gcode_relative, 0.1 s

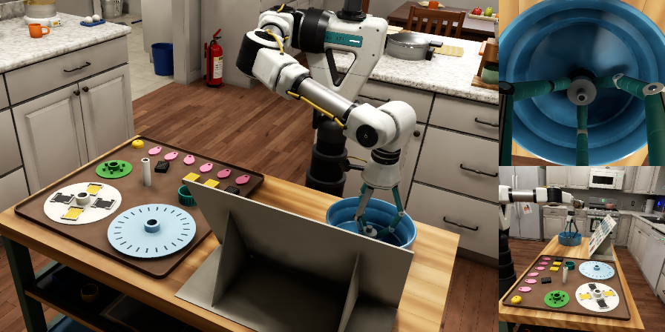R 497 224 41, 0 1 -100, -93 38 0, 32, tips 0 -22 197, 19 11 198, -19 12 198. Base. Camera 1444 299 728, -80 -33 -50, -41 91 5

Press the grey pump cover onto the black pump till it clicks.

G91 G1 X0.1 Y0.1 Z0.9 A0.0 B0.0 C0.0 S29.7
